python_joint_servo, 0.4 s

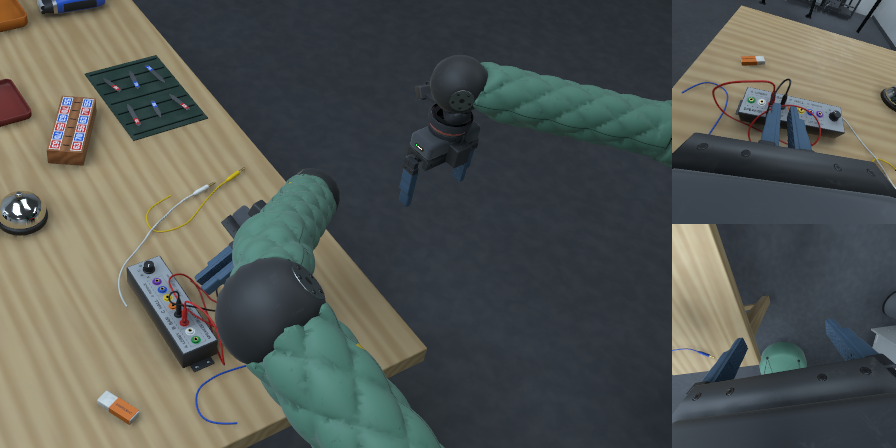R joints 98 41 -86 93 96 -99 53, 836 -203 161, 0 0 -100, 0 -100 0, 110. L joints 115 12 -135 81 86 -106 141, 901 193 89, 6 86 -51, 100 -7 0, 11. Torso joints 466. Camera 84 742 1214, 51 -50 -70, -60 -79 12
right.servo_j([1.710, 0.721, -1.500, 1.631, 1.677, -1.722, 0.922])
right.gripper.move(0.110)
left.servo_j([2.009, 0.208, -2.356, 1.412, 1.503, -1.843, 2.465])
left.gripper.move(0.011)
torso.move(0.466)

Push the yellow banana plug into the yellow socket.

left.servo_j([2.005, 0.213, -2.343, 1.401, 1.514, -1.839, 2.462])
left.gripper.move(0.014)
